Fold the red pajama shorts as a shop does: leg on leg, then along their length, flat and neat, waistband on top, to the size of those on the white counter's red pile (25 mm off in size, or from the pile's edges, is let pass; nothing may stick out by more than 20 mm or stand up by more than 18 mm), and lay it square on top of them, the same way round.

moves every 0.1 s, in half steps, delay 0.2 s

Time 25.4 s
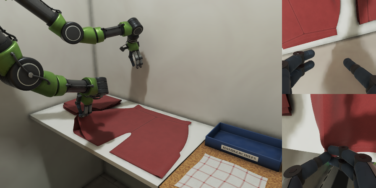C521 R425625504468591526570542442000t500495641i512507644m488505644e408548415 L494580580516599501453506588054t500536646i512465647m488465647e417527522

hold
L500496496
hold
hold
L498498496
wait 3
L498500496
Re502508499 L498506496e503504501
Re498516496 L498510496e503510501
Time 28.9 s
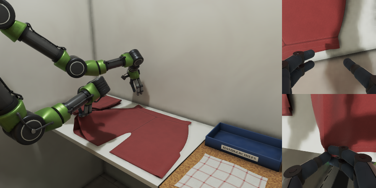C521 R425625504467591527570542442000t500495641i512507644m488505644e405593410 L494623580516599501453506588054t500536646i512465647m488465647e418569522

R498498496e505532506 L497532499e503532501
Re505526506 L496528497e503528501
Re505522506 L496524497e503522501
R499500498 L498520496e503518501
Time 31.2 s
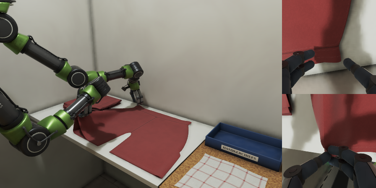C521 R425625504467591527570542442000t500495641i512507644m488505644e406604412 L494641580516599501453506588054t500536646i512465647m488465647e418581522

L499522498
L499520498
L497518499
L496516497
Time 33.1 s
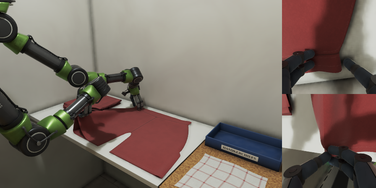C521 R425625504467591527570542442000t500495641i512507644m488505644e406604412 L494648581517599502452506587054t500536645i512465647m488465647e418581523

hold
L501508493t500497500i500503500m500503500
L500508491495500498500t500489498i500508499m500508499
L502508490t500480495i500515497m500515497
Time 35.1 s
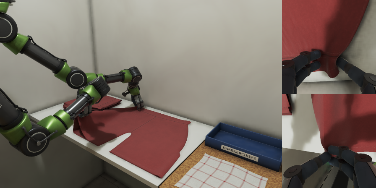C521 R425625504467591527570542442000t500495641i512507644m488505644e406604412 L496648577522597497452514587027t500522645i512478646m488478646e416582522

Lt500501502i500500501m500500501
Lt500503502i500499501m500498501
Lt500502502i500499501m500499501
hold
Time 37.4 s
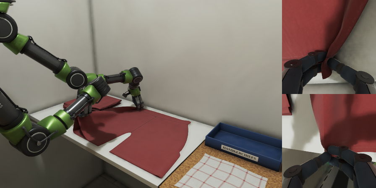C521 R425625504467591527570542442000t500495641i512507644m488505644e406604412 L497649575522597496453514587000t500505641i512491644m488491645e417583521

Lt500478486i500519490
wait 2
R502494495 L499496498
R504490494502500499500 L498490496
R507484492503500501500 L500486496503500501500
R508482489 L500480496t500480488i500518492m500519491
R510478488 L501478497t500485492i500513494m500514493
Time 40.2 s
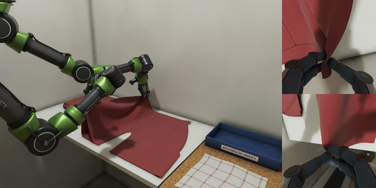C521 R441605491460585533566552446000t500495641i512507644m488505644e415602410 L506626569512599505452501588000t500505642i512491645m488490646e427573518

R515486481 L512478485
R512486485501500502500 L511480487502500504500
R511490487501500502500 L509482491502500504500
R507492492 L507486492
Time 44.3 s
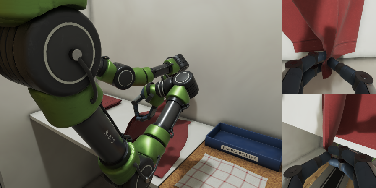C521 R499601446451584523576554465000t500495641i512507644m488505644e492601366 L541621540506599510431497572000t500505642i512491645m488490646e478567472

hold
hold
hold
hold
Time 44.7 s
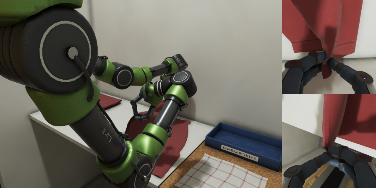C521 R497601447451584522577554465000t500495641i512507644m488505644e492601366 L540621541506599510431497572000t500505642i512491645m488490646e478567472

hold
hold
hold
hold
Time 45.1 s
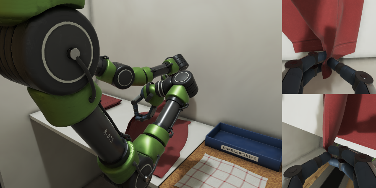C521 R498601447451584523577554465000t500495641i512507644m488505644e492601366 L540621540506599510431497572000t500505642i512491645m488490646e478567472

hold
R504506491503502501500 L504500491504502500500
R510512484505506504500 L509502486507504501500
R514520475507508505500 L515506481511506499500
R518526469510510506500 L519508479512508501500
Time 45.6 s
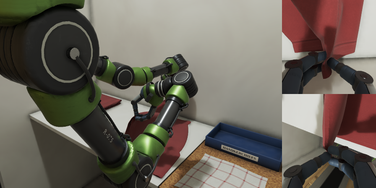C521 R498602447451584523577554465000t500495641i512507644m488505644e492601365 L540621540506599510431497572000t500505642i512491645m488490646e478567472

R518532466513512507500 L519512477513508500500
R522536464514512509500 L523514475516510501500
R524540463514514509500 L523516475518510500500
R524544463514514509500 L525518474521512501500
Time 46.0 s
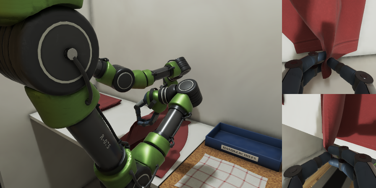C521 R500605444450582528573558464000t500495641i512507644m488505644e490604359 L543623538506599515433493574000t500505642i512491645m488490646e478569469

R524550463513514511500 L525522474521510501500
R522554464511514512500 L525524474521510501500
R521558467509512513500 L521530476518508500500
R518560470507512514500 L520534478518508500500
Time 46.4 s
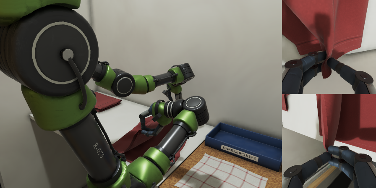C521 R505613438448576540566565463000t500495641i512507644m488505644e487607351 L548626534507596526439483577000t500505642i512491645m488490646e479572463

R516562474506510515500 L517536480516506501500
R516564478505508518500 L516536483516506501500
R513564482502508517500 L514536484515506499500
R511562483502506517500 L512536485515504499500
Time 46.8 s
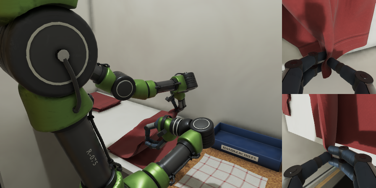C521 R508622433445569547558572462000t500495641i512507644m488505644e484609345 L551632531508593535442475578000t500505642i512491645m488490646e480574459

R511558486501506515500 L509536486513504500500
R509554486503504514500 L507532487512502501500
R508548489502504513500 L506528490509502500500
R504540491502504508500 L504522491509502500500
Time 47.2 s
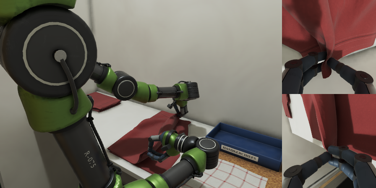C521 R510633430440562550549578461000t500495641i512507644m488505644e484610343 L554638529508590543444469577000t500505642i512491645m488490646e482572457

R502526495500504504500 L501514493
hold
hold
R497498499500500500500
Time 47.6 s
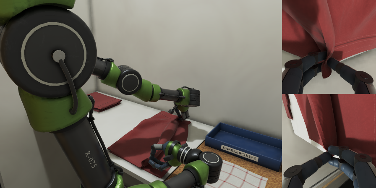C521 R512640429437558552543581461000t500495641i512507644m488505644e484609343 L556643528509588547445464576000t500505642i512491645m488490645e487566457

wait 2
R499498498
hold
R501502497 L496498497499502498500
R503504496 L498498496498502496500
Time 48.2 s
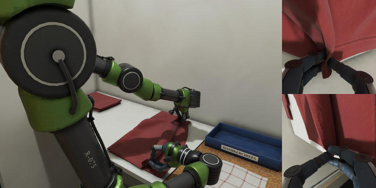C521 R512641429437558552542582461000t500495641i512507644m488505644e484609343 L556643527509587548445464576000t500505642i512491645m488490645e487565457

R504508495 L497500495497502495500
R505510493 L499500494497502495500
R505512493 L501502493496502493500
R507512492 L504502494496504493500
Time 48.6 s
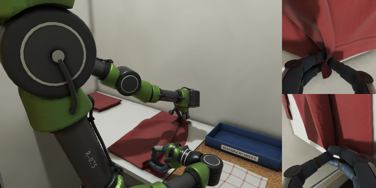C521 R512641428437558552543582461000t500495641i512507644m488505644e485609343 L556643527511588547445466577000t500505642i512491645m488490645e486568457

R507512492 L501502493496504493500
R507512492 L501502493496504493500
R505512493 L502502495496502493500
R504508494t500520488i500482491m500484492 L500502496497502495500
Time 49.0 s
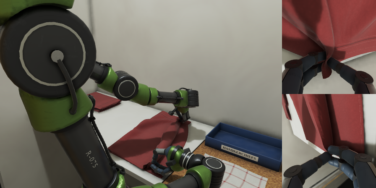C521 R514643427437558552542582461000t500495641i512507644m488505644e486609343 L557644526514588545446469578000t500505642i512491645m488490645e483572456

Rt500515492i500486493m500488494 L501500497
Rt500513493i500487494m500490495
R498496501t500508497i500492497m500494498 L496498497499500498500
R496494502t500497502i500502501m500504501 L496498497
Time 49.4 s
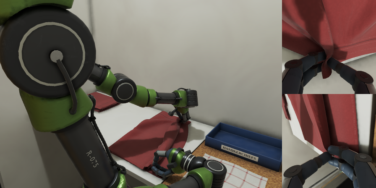C521 R515645426437558552542582461000t500495641i512507644m488505644e487609344 L558645526518589543446472579000t500505642i512491645m488490646e481575455

R495492503t500489504i500509502m500510502
R495492503t500488504i500509502m500510502
R495492503t500487503i500511502m500511502
R495492503t500494501i500505501m500505501
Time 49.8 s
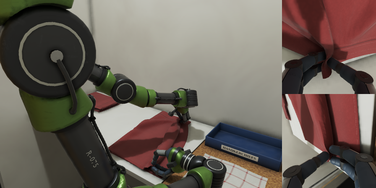C521 R514645427437558552542582461000t500492643i512509645m488509645e486609344 L558645526518589543445473579000t500505642i512491645m488490646e481575455

R495492503t500494500i500506500m500507500
R495492503t500497500i500503500m500504500
R495492503t500494500i500506500m500506500
R495492503t500497500i500504500m500503500
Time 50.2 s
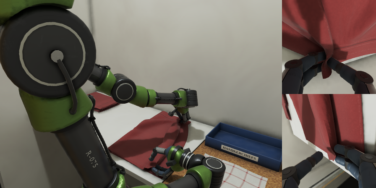C521 R514644427437558552542582461021t500480646i512518647m488518647e486609343 L558645526518589543445473579000t500505642i512491645m488490646e481575455

R495492503t500494500i500506500m500506500
R495492503t500497500i500503500m500503500
R495492503t500494500i500506500m500506500
R495492503t500497500i500503500m500503500
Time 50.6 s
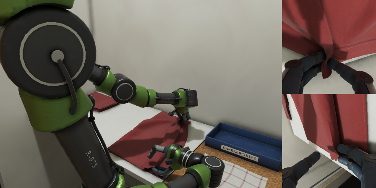C521 R513642428437558552543582461032t500475646i512524647m488524647e486609343 L558645526518589543445473579000t500505642i512491645m488490646e481575455

R495492503t500494500i500506500m500506500
R495492503t500497500i500503500m500503500
R494492501t500494500i500506500m500506500
R494492501t500497500i500503500m500503500
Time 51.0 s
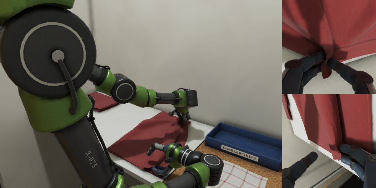C521 R513641429437558552543582461043t500469646i512529647m488529647e485609343 L558645526518589543445473579000t500505642i512491645m488490646e481575455

R496492502t500494500i500507500m500507500
R496492502t500497500i500504500m500504500
R496490502t500494500i500507500m500507500
R495492503
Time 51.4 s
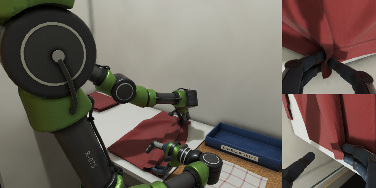C521 R512640429437558552542582461055t500463646i512535647m488535647e485609343 L558645526518589543445473579000t500505642i512491645m488490646e481575455

hold
hold
R497498499
hold
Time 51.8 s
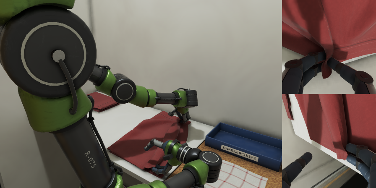C521 R511639430437558552543582461065t500459646i512541647m488541647e484609343 L558645526518589543445473579000t500505642i512491645m488490646e481575455

hold
R501496502498500496500
R502494504496498493500t500499500
R503492505495498489500
R504492507494498488500i500501500m500501500
R505492506491498487500t500499500
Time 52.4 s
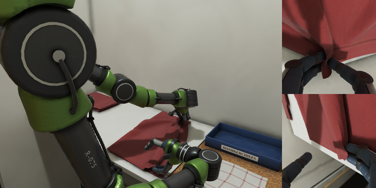C521 R512639430438559551544581460066t500458646i512541647m488541647e484609343 L558645526518589543445473579000t500505642i512491645m488490646e481575455

R506490508490498485500t500499500i500502500
R507490510489498483500m500501500
R506490512488498481500t500499500
R506492512489496479500m500501500
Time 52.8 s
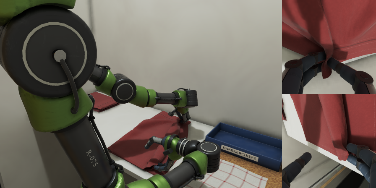C521 R513638431442566548550575457067t500457646i512542647m488541647e485609344 L558645526518589543445473579000t500505642i512491645m488490646e481575455

R506492512487496480500t500498500m500502500
R507494514486496478500
R506494517486496478500i500501500
R507496519485496476500
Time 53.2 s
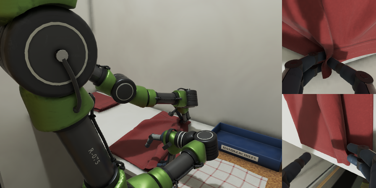C521 R514637433450576541560565453070t500456646i512543647m488543647e486609346 L558645526518589543445473579000t500505642i512491645m488490646e481575455

R508498520485496476500
R507502523483494475500
R506506524483494475500
R505508527483494475500
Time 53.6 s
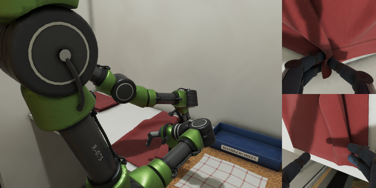C521 R516637436460585533569552449071t500455646i512543647m488543647e487608350 L558645526518589543445473579000t500505642i512491645m488490646e481575455

R506512529483494475500
R506514529482494473500
R505514531482492473500
R504516529483492475500
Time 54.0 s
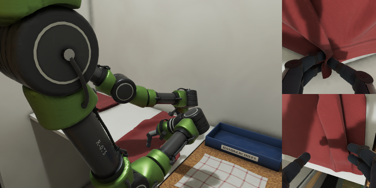C521 R518639441472593523577536448071t500455646i512543647m488543647e489606355 L558645526518589543445473579000t500505642i512491645m488490646e481575455

R504516529484492477500
R503518528484494477500
R503516528485494479500
R501514524485494480500
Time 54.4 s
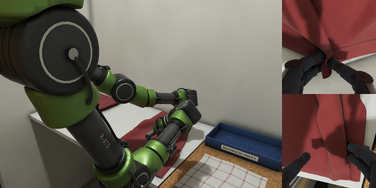C521 R519642446484598512583520448071t500455646i512543647m488543647e490604361 L558645526518589543445473579000t500505642i512491645m488490646e481575455

R502512521488496481500
R503512519489496483500
R502510517491496487500
R501506511
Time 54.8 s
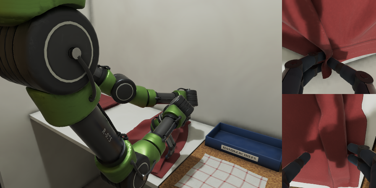C521 R520644450495600503586506450071t500455646i512543647m488543647e490601367 L558645526518589543445473579000t500505642i512491645m488490646e481575455

hold
hold
hold
R501500497
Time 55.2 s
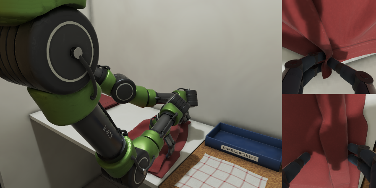C521 R520646452500600500587500451071t500455646i512543647m488543647e490600370 L558645526518589543445473579000t500505642i512491645m488490646e481575455

R503502496t500506500i500495500m500495500
R504504495t500503500i500497500m500497500
R504502495t500506499i500495499m500495499
R504500495t500517497i500486498m500486498
R504498495t500505500i500495500m500495500
R504498495t500507499i500494500m500494500
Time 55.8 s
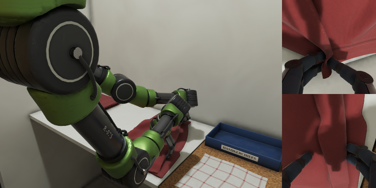C521 R521646451500600500587500451064t500459646i512540647m488540646e490600370 L558645526518589543445473579000t500505642i512491645m488490646e481575455

R504498495t500499501i500501501m500501501
R504498495t500498501m500500501
R504498495t500500501i500498500m500498501
R504498495t500504500i500496500m500497500
